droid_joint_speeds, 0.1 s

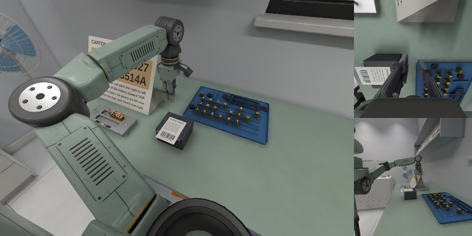R joints -77 109 80 95 70 98 74, 680 225 944, 0 1 -100, 100 -10 0, 24. Torso joints 589. Base. Head 21 46. Camera 231 28 1319, 64 24 -73, 35 -94 0

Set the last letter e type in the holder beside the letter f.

[0.59, 0.06, 0.09, -0.07, -0.04, -0.07, -0.49, 0.80, 0.000, 0.000, 0.000, 0.00, 0.00, 0.00]
